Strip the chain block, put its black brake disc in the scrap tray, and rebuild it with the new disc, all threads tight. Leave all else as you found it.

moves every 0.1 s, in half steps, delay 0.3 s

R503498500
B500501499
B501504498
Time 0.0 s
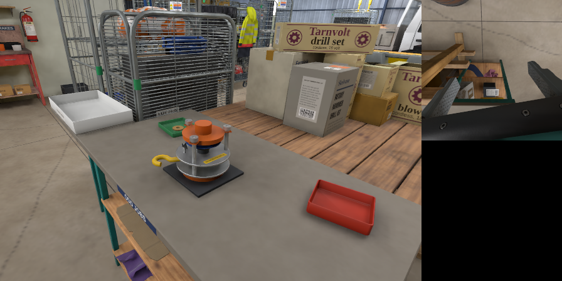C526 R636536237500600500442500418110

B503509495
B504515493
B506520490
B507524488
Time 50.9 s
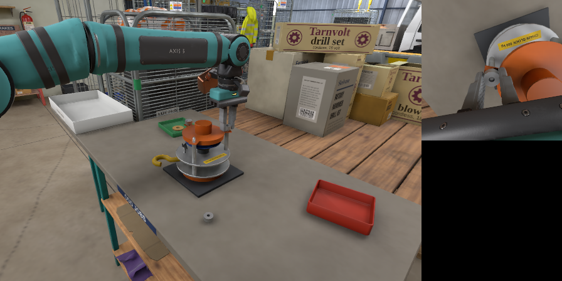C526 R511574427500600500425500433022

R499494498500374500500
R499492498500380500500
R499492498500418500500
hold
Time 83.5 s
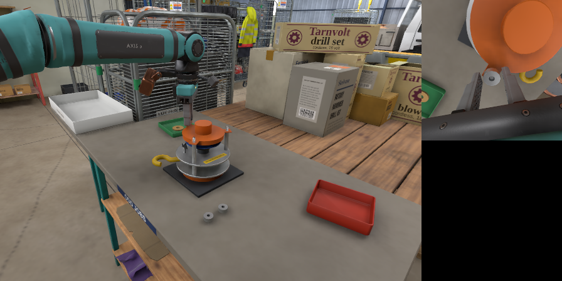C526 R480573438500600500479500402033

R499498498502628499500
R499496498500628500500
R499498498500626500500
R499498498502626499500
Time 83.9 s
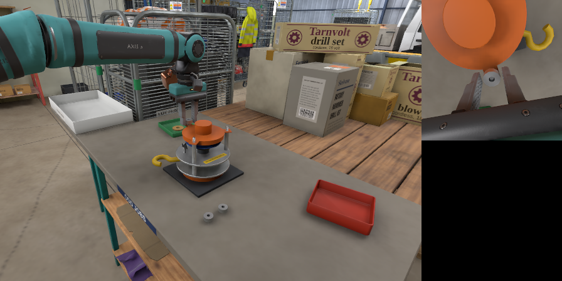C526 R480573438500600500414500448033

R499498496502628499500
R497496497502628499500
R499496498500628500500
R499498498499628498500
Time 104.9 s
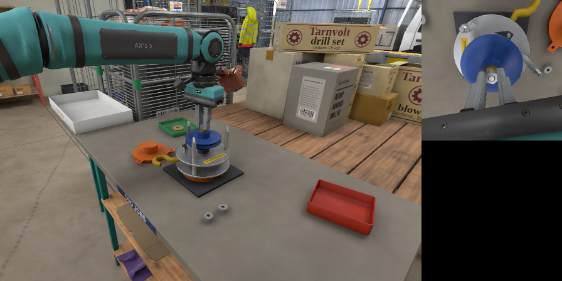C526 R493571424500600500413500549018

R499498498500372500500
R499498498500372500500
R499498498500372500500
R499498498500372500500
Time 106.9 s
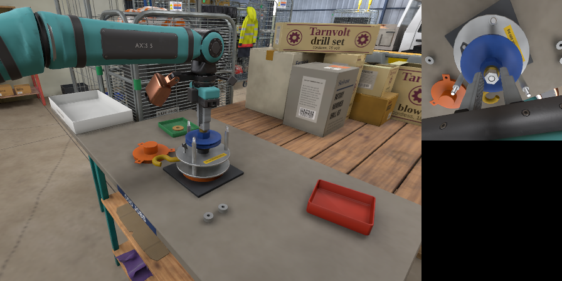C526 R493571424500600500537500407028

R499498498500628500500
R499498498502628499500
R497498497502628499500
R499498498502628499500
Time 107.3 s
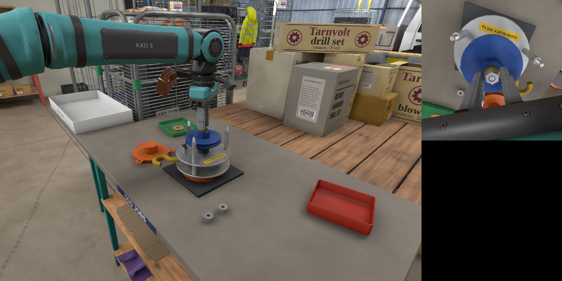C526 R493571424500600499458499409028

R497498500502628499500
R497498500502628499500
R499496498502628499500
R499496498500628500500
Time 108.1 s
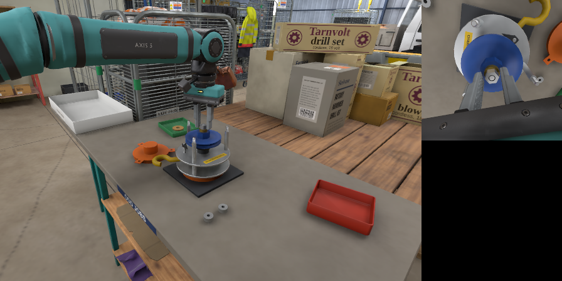C526 R493571424500600500412500548028

R497498500499628498500
R497498500499628498500
R499498498500628500500
R499498498500628500500
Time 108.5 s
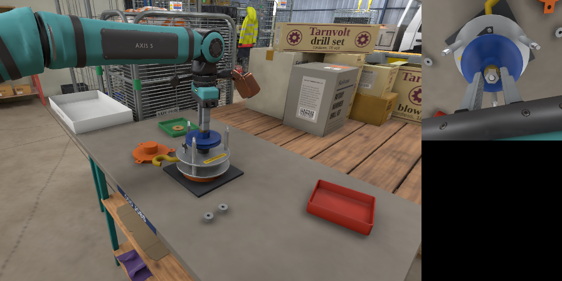C526 R493571424500600500475500597028

R499498498500628500500
R499498498500628500500
R499498498500628500500
R499498498498626501500
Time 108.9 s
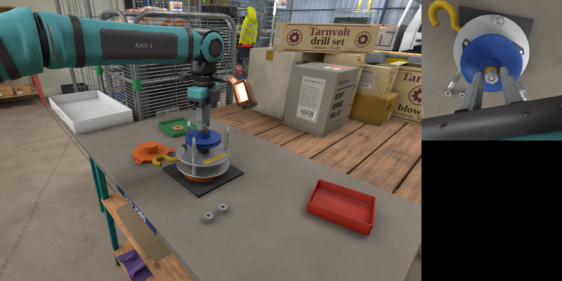C526 R493571424500600500554500584028

R499496498498594501500
R499496498498550501482
R499498498500512500500
R499498498500490500500
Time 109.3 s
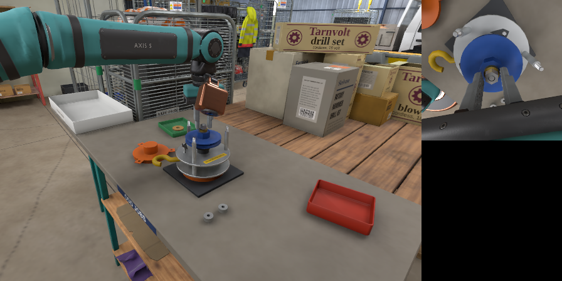C526 R493571424500600500598500519028

R499498498500452500500
R499498498500412500500
R499498498500382500500
R499498498500372500500
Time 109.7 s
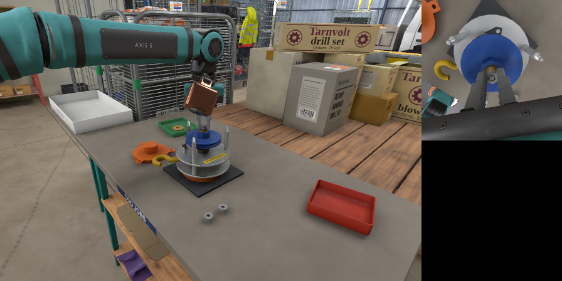C526 R493571424500600500599500511018

R499498498500372500500
R499498498500372500500
R499498498500372500500
R499498498500370500500
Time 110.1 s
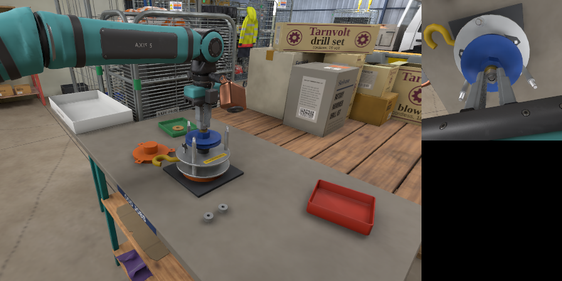C526 R493571424500600500567500574018

R499498498500370500500
R499498498500372500500
R499498498500372500500
R499498498500372500500
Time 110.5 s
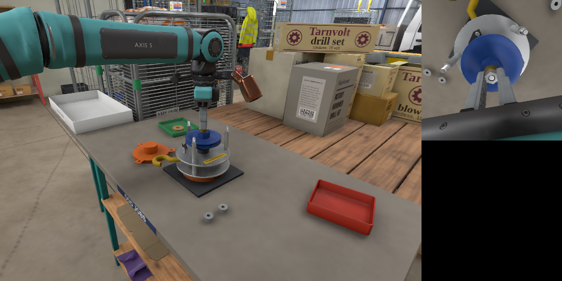C526 R493571424500600500491500600018

R499498498500372500500
R499498498500372500500
R499498498500370500500
R499498498500370500500
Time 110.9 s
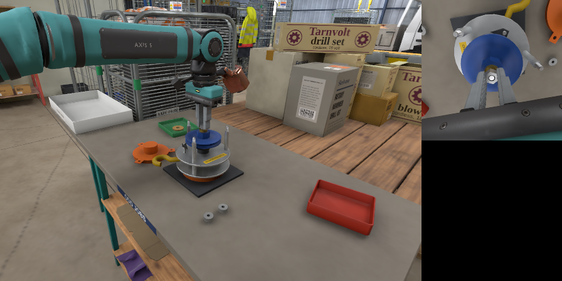C526 R493571424500600500421500562018

R499498498500372500500
R499498498500372500500
R499498498500372500500
R499498498500370500500
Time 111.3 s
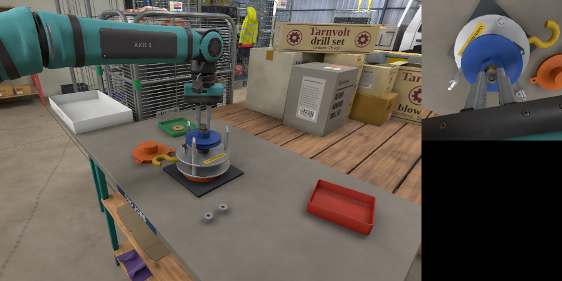C526 R493571424501600500401501484018

R499498498500372500500
R499498498500372500500
R499496498500372500500
R499494498500370500500
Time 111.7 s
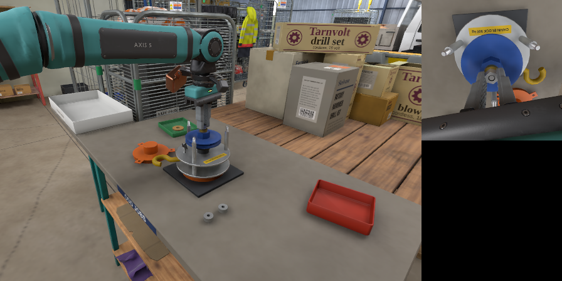C526 R493571424500600500445501417018

R499492498499372498500
R499492498499400498500
R499492498499444498500
hold
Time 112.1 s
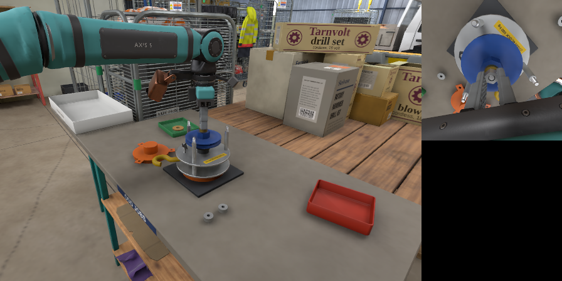C526 R493571424500600501523501403018

hold
hold
R499492498500506500510
R499492498500518500500
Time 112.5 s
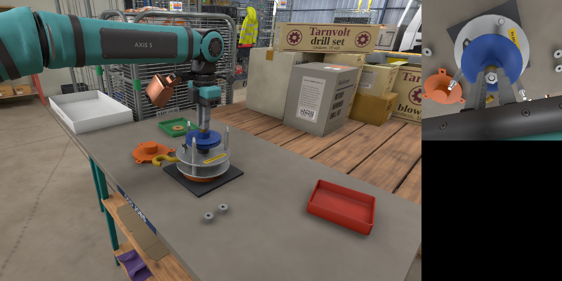C526 R493571424500600500555500417018

R499496498500556500500
R500502500499594498500
R499502498500620500500
R499502498500628500500
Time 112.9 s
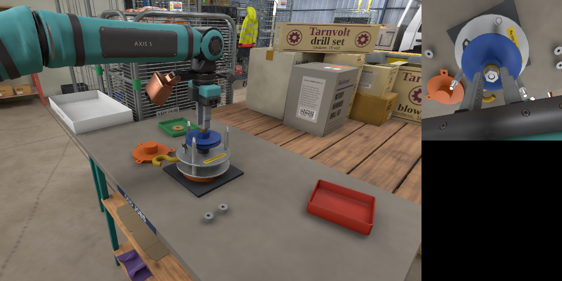C526 R493570424500600500549500413028

R499500498500628500500
R499500498500628500500
R499500498502628499500
R499498498502628499500
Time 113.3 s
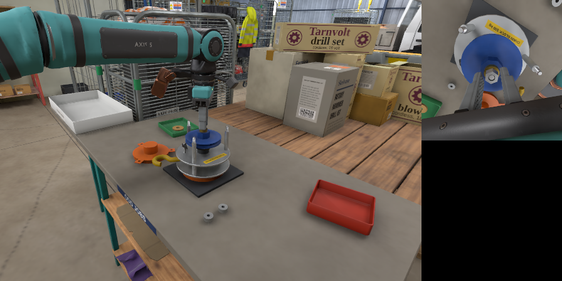C526 R493570424500600500477500403028

R499496498502628499500
R499498498500628500500
R499498498500628500500
R499498498502628499500
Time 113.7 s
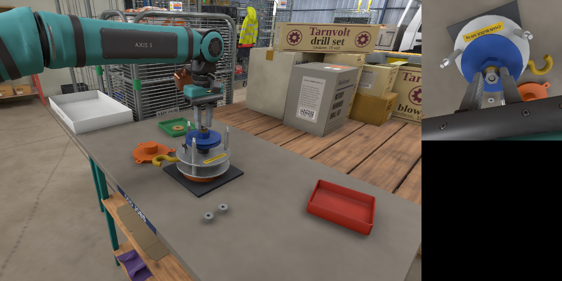C526 R493571424500600500413500450028

R499496498502628499500
R496496498502628499500
R497498500500628500500
R497498500499628498500
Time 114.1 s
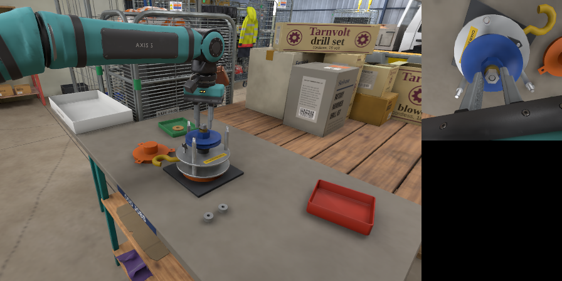C526 R493571424500600500404500529028

R499498498499628498500
R499498498500628500500
R499498498500628500500
R499498498500628500500
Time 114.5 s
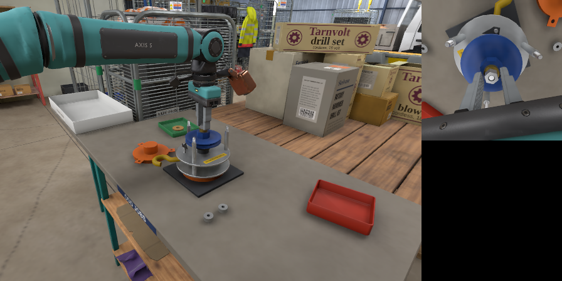C526 R493571424500600500456500590028

R499498498498628501500
R499498498500628500500
R499498498500628500500
R499498498500628500500
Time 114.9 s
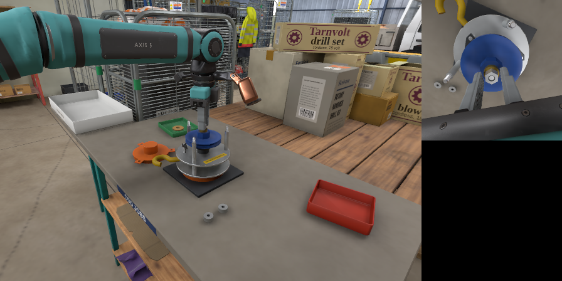C526 R493571424500600501536499593028

R499496498498626501500
R499498498498594501500
R499498498498550501482
R499498498500512500500
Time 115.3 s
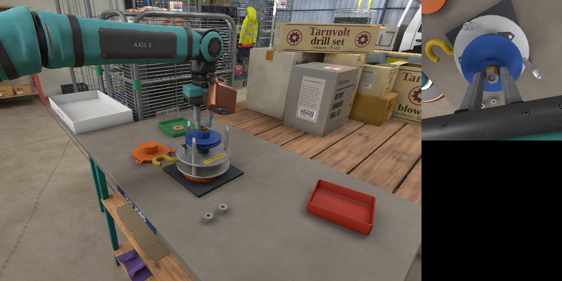C526 R493571424501600501593499538028

R499498498500490500500
R499498498500452500500
R499498498500412500500
R499498498500382500500
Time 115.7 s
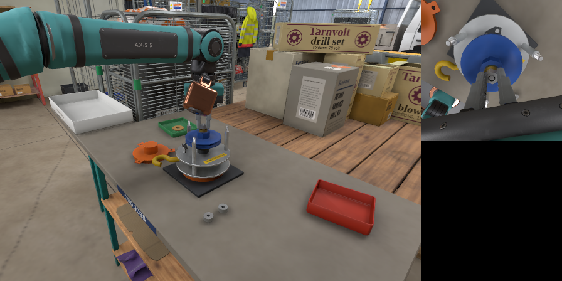C526 R493571424500600500600500507018

R499498498500372500500
R499498498500372500500
R499498498500372500500
R499498498500372500500
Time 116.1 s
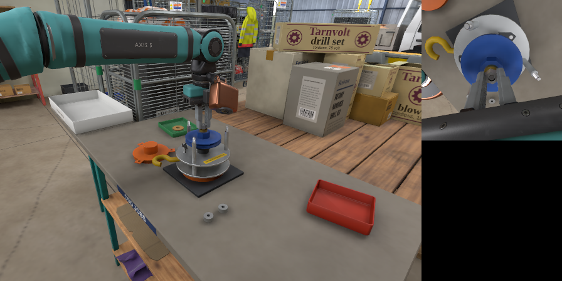C526 R493571424500600500581500559018

R499498498500372500500
R499498498500372500500
R499498498500370500500
R499498498500370500500
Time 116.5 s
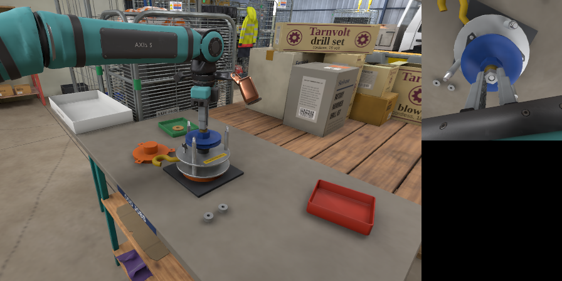C526 R493571424500600500512500599018

R499498498500372500500
R499498498500372500500
R499498498500372500500
R499498498500370500500
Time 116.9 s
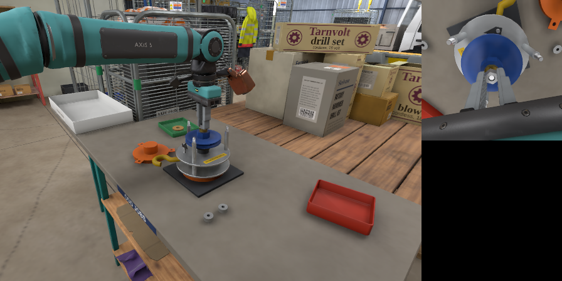C526 R493571424500600500435500576018

R499498498500372500500
R499498498500372500500
R499498498500372500500
R499498498500370500500
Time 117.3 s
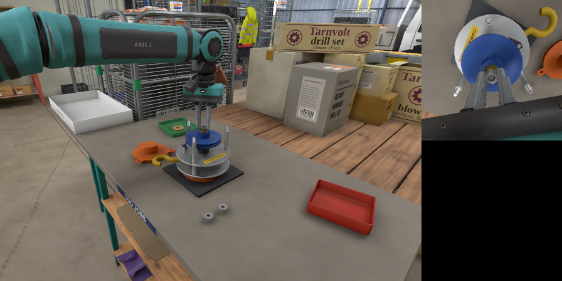C526 R493571424501600500400501504018

R499498498498370501500
R499498498498372501500
R499496498500372500500
R499496498500372500500
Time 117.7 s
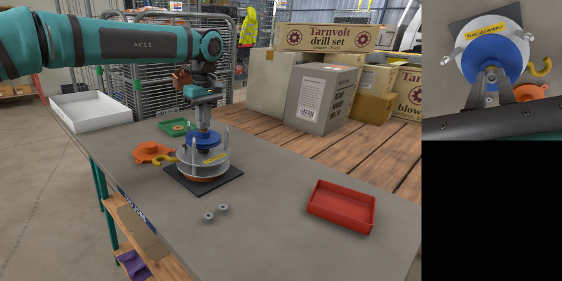C526 R493571424501600500429501430018

R499494498500372500500
R499492498500372500500
R499492498499400498500
R499492498499444498500
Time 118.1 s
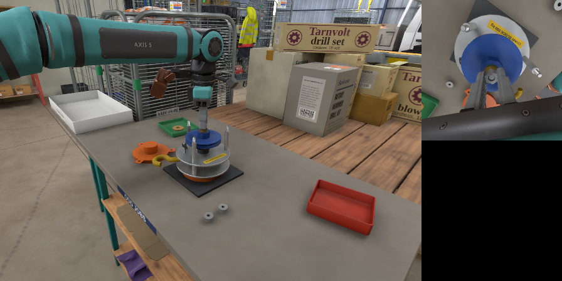C526 R493571424500600501503501400018

hold
hold
R499492498500500500500
hold
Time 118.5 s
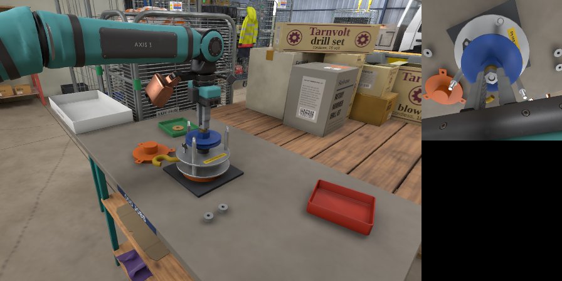C526 R493570424500600500555500416018

R499492498500500500510
R499492498500504500500
R499492498500510500500
R500498500500538500500
R500500500500578500500
R499500498500612500500
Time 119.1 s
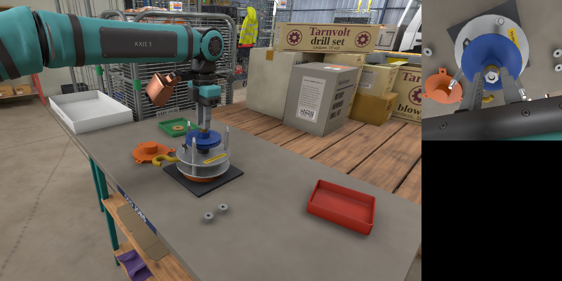C526 R493570424500600500554500416028

R499500498500626500500
R499500498500628500500
R499502498500628500500
R499500498502628499500
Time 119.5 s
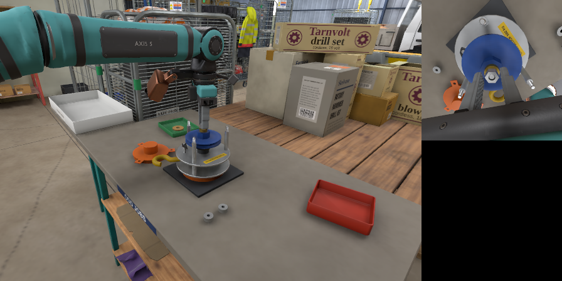C526 R493570424500600500516500401028

R499500498502628499500
R497498497502628499500
R499498498500628500500
R499498498500628500500
